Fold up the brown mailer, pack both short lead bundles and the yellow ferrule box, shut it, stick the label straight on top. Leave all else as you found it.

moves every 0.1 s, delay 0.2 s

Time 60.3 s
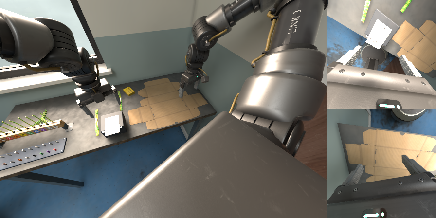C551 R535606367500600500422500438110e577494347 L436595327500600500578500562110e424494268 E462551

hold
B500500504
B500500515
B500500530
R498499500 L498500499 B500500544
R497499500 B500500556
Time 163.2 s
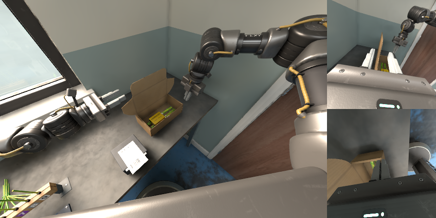C549 R532608362486599505568513428000e594526332 L456577338572500569569499428038e349572262 E491549

hold
hold
L500501500
hold
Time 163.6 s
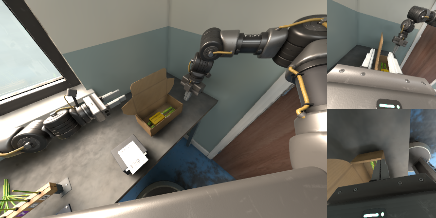C549 R532608362486599504568513428000e594526332 L456577338572500569569499428038e349572262 E491549

Re500499501 Le501499500
hold
Re500496501 Le501496499
R500501500e500496502 Le501496499
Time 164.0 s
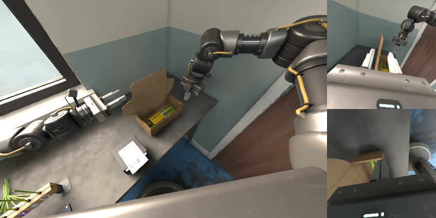C549 R532609362486599505568513428000e594527332 L456578338572500569569499428038e349572262 E491549

Re500495502 Le502495499
Re500496502 Le502496498
Re500495502 Le502495498
Re500494502 Le502493499
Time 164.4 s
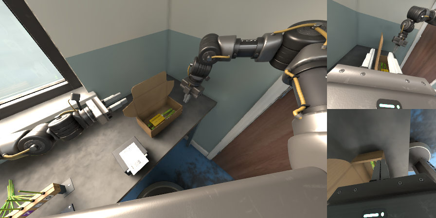C549 R532614362486599505568513428000e594530333 L456583338572500569569499428038e350575261 E491549

Re499493502 Le503492499
Re499493503 Le503492498
Re499493503 Le503492498
Re499493503 L500501500e503492498
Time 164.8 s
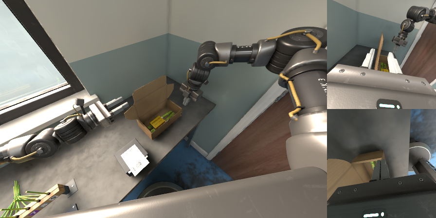C549 R532621362486599504568513428000e594534334 L456590338572500569569499428038e351579261 E491549

Re499493502 Le504491499
R500500500e499492502 Le504490499
Re499493502 Le504490499
Re499493502 Le504490498
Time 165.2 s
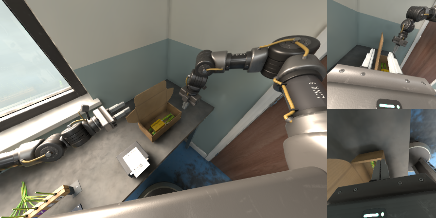C549 R532629362486599504568513428000e593539335 L456598338572500569569499428038e352584260 E491549

Re498493502 Le505490498
Re498492502 Le505489499
Re498492502 Le505489499
Re498492501 Le505489499
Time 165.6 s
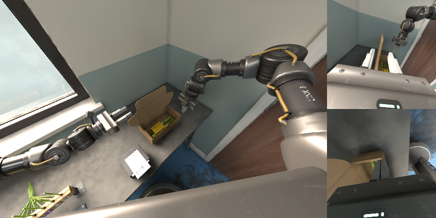C549 R532638362486599504568513428000e592545336 L456607338572500569569499428038e354588260 E491549

Re497492501 Le505489499
Re497492501 Le506489499
Re497492501 Le506488499
Re497492501 Le506488499
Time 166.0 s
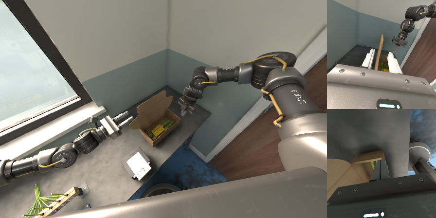C549 R532647362486599504568513428000e591551336 L456616338572500569569499428038e356593259 E491549

Re497492500 Le506488500
Re497492500 Le506489500
Re497493500 Le506489500
Re496493500 Le507489499
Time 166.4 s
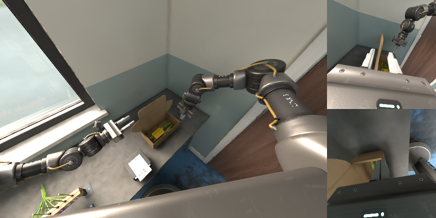C549 R532656362486599504568513428000e590557337 L456625338572500569569499428038e359597259 E491549

Re496492500 L500499499e507488499
Re496492499 Le507488500
Re496493499 Le507490500
Re497494499 Le506491500
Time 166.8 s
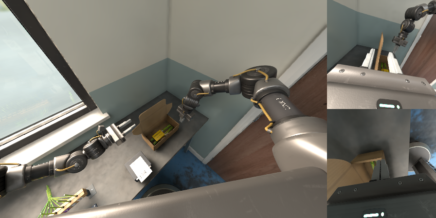C549 R532665362486599504568513428000e588563336 L456634338572500569569499428038e361602259 E491549

R500499500e497495499 Le505493500
Re498496499 Le505494500
Re498496499 Le504495500
L500499500
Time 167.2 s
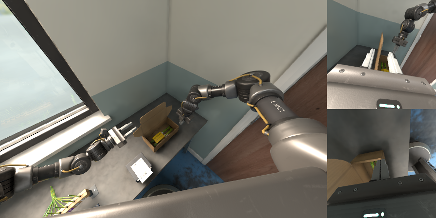C549 R532671362486599504568513428000e586567336 L456640338572500569569499428038e364605259 E491549

Re499497500 Le502497500
hold
hold
hold
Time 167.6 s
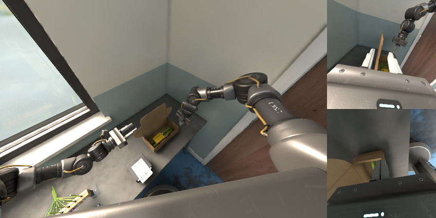C549 R532674362486599505568513428000e586569336 L456642338572500569569499428038e365606259 E491549

hold
hold
R496506499 L505499506499500499500
R492514499499500500500 L510499512499501499496
R491519499 L516499517
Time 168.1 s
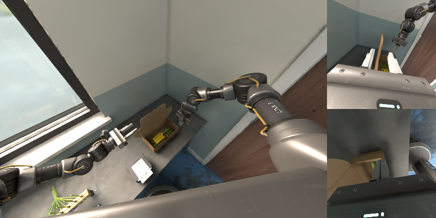C549 R531674362486599505568513428000e585569336 L457642339572500569569499428038e365606259 E491549

R494519500 L518500518500500500492
R498515500 L520500519
R500512499 L519500517500500500488
R500507500 L515499513
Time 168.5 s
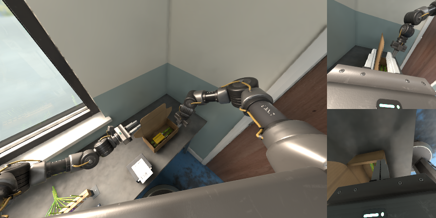C549 R529682362486599503568512428000e581575335 L464642346573500569568498427030e371609265 E491549

R500505500 L510499509500500500482
hold
R500502500 L501500502
hold
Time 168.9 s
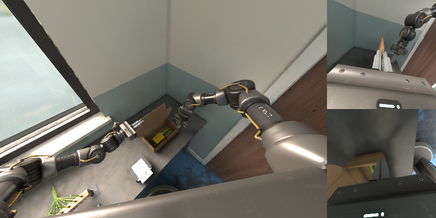C549 R529684362486599504568512428000e580576336 L468642350573500568568498427002e374610269 E491549

L501500500501500502500
L503500497508500508500e501496503
L506501495516500516500
L508503492524500524500
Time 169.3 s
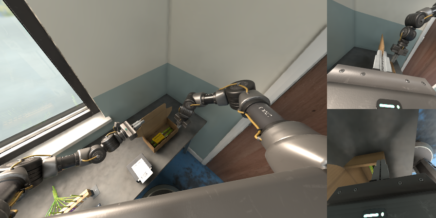C549 R529684362486599504568512428000e580576336 L468643350573500569568503427002e375610269 E491549

L509505491529500528500
L509507491532500531500
L508510491534500532500e506501507
L507512493534500532500e507502508
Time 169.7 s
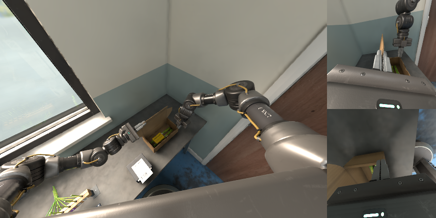C549 R529684362486599504568512428001e580577336 L472644346573500568558552438003e376611271 E491549

L506514494534500532500e508503507
L504515496533500532500e509504506
L503516497533500532500e510503506
L501517499533500532500e510503507
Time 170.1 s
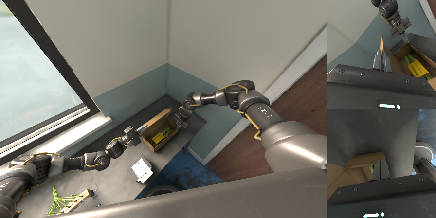C549 R529684362486599504568512428000e580577336 L475649343573500568526593472002e379612273 E491549

L500517500533500531500e510503507
L498515502531500529500e509503507
L497513503527500526500e508502506
L497510504521499521500e506501505
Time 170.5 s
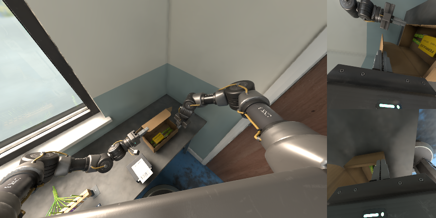C549 R529684362486599504568512428000e580577336 L475655343573500568485598516002e383613276 E491549

L497507503515499515500
L498503502509500508500
L499500501502500502500
L501494499488499489500
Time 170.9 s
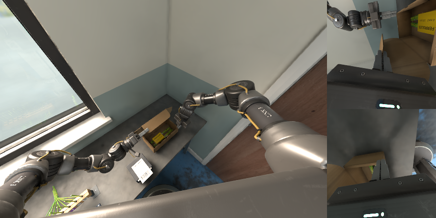C549 R529684362486599504568512428001e580577336 L474659343573500568465586537002e385614277 E491549

L502488497474499476500
L502483498465499467500e490498493
L501481499462499464500e489496493
L499481502463499464500e489496493
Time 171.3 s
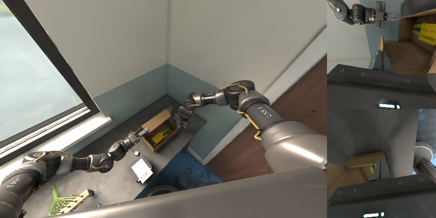C549 R529684362486599504568512428001e580577336 L475655343573501568490599509002e382613275 E491549

L498484503467500469522
L498491502480500481500
L499496501492500492500
hold
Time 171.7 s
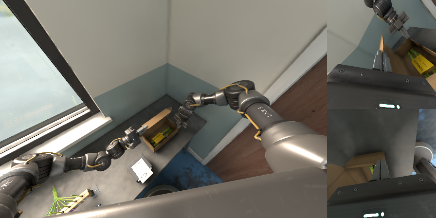C549 R529684362486599504568512428000e580577336 L475648343573500568530589467014e379611273 E491549

R500501500 L499499499500500500506
R500497500 L496498493499500499500
R501491499 L493496486498500498500
R507481499 L493493478498500498500
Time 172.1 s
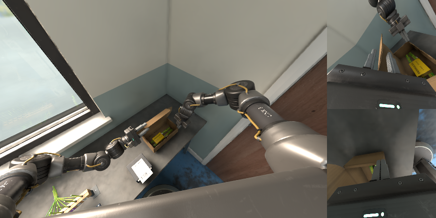C549 R529684362486599504568512428000e580576335 L474648342573500568532588465030e378611272 E491549

R512472501500500499510 L494491476497499500500
R505459510499500497500 L494496486488494503500
R492449519498500495520 L492503499478488506500e488485502
R483444525497500494500 L490507506471486508500e491480512
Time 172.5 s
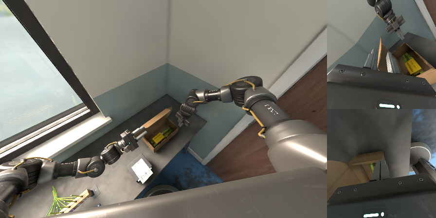C549 R532673363488599503568511428011e584569337 L471646335571506570533585459030e372609268 E491549

R482445527497500493509 L488508507469485509503e493476519
R481451528497500493500 L488508505469485509500e496472526
R481461528498500494503 L489507504470485509500
R481482530498500496500 L491506503473487509500
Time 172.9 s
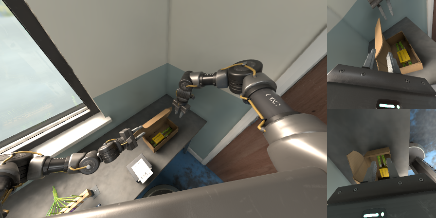C549 R525652374496600500569502427030e571555340 L467649337553543573536567435033e370600274 E491549

R480502531499500497500e439505497 L491505503475488508500
R480513531 L491505503476488508500
R483514527500500498500 L489505503476488508500
R487514521 L489504501475488508500
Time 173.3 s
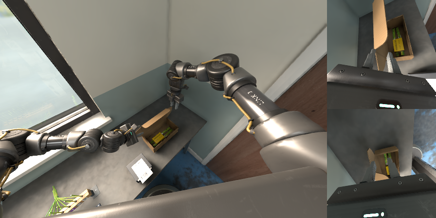C549 R517649386501600497569498427033e547555339 L464650338536571561543545422033e373584291 E491549

R491508513501499500500 L488505500472486509500e542457543
R495503506 L488504499470485510500
L489503499468484511500
L490503497468484510500
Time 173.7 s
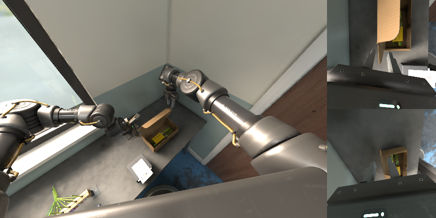C549 R513652392501600498569497428033e531565334 L459652338518591536554522418033e389568307 E491549

L492502497472487508500e535484518
L494501497479490506500e529484514
L496500498488494504500e520489509
Le509494504
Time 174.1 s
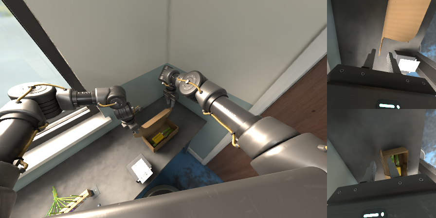C549 R513653392501600498569497428033e531565333 L455653337503600502567500426033e401561314 E491549

hold
L501500499499500500500
L500500500
hold
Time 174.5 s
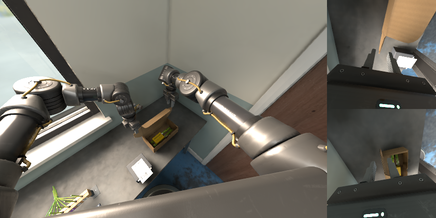C549 R513652392501600498569498428033e531565334 L455653337501600498569497427033e404559316 E491549

hold
hold
R502510500501501500497 L499509501501501500497
R502519500501502500500 L498519502502502500500
R502524500501502500500 L499524502
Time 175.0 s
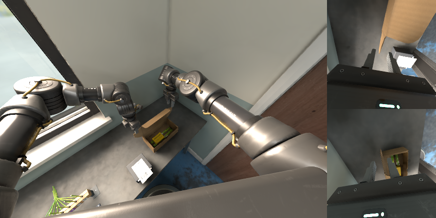C549 R513653392501600498569498428033e531566333 L455653338502600497569497427033e404560316 E491549

R500520501501501500470 L500520501501500500470
R500513500 L500512500
hold
R500499500
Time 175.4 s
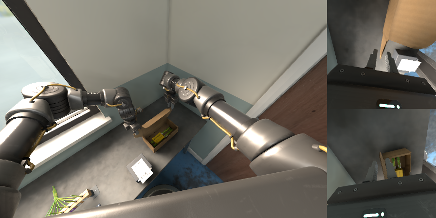C549 R514661391501600499567498426009e530572331 L454661338501600499568498426010e405565315 E491549

R500499500500501500500 L501500499500499500500
R502500497500510500500 L503500498500491500500
R505500494500520500500e511493505 L506500495500480500500
R507500489500532500500e520490509 L510500493500468500500
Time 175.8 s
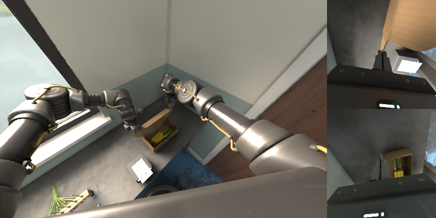C549 R513662392501600499566498425002e530573332 L455662338501600499569499427002e405566315 E491549

R507500485500540500500e530490512 L514500492500460500500
R505500482500545500500 L517500493499455500500
R503500482500545501500 L518500496499455500500
R500500483499542501500 L517500499499458500500e513508502
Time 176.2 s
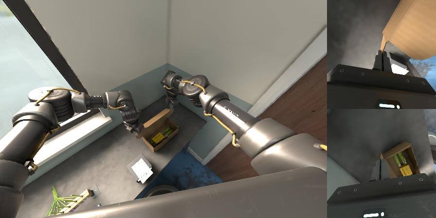C549 R516662387502600500526499404002e541569336 L459662335501600500594499465002e407570315 E491549

R498500486499537501500 L515500501499463500500e513515500
R498500491500524501500 L510500501499476499500e505516497
R498500497500507501500 L503501500499493499500e501509498
R500500506500486501500 L494500500500515499500e497486503
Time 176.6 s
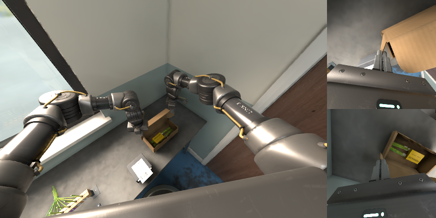C549 R516662381502600499472500404002e549570337 L465662335500600500598500519002e411575315 E491549

R501500512499470501511 L488500499500530500511e494473505
R501500513500468501500 L487500500500532500500e493477503
R500498510500475501507 L490498500500525500512e494487501
R500485507500484500500 L493485501500516500500e494485501
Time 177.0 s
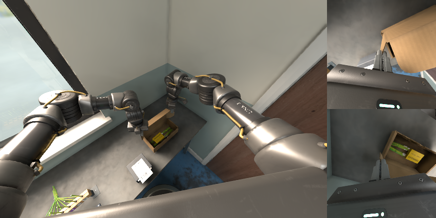C549 R516662384501600498494498400013e544570337 L462662335501600499600499497002e409569316 E491549

R499474506501487500507 L494474501501513500507e492480501
R496476512503477501500 L489476505502522502500e493477501
R493489517504465503506 L483489508503535504506e496482501
R490498521505460503500 L479498512503540505500e496487500
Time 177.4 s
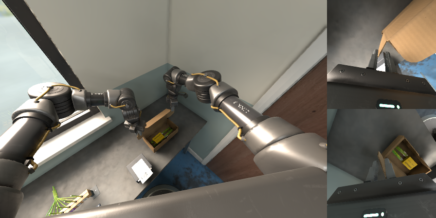C549 R516655387501600500519499402021e544564337 L459655335501600500596499472021e407562316 E491549

R491504521505463503500 L480504511503537505500e495492499
R494513513503476502500 L488513507502524503500e498502499
R499520503 L498520501e503510500
R503518492 L508517496
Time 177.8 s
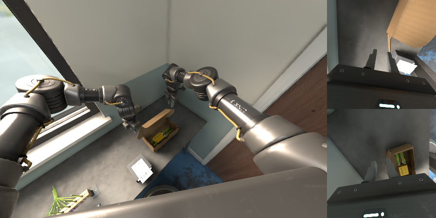C549 R513655394496600505565506424027e538565336 L452655339496600505570507429027e405558316 E491549

R504509484 L516508494
R502501481 L521501497
R499499480 L521500500
R495499482 L519499503
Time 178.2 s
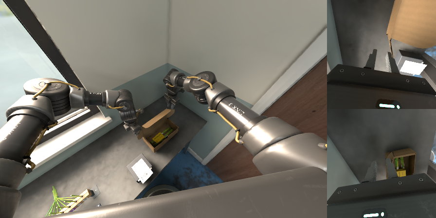C549 R514660391495600505567507426027e546566338 L455660338495600506567507426027e410562317 E491549

R492499484 L515500505
R491502489502502503500 L511502506503498502500
R492505492504503505500 L507505507506496504500
R494504495504503504500 L506504506
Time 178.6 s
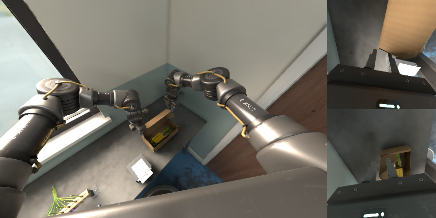C549 R512660384495600506567508426027e553565339 L462660339495600506567508426027e416563318 E491549

R496503496 L505502505
hold
hold
hold
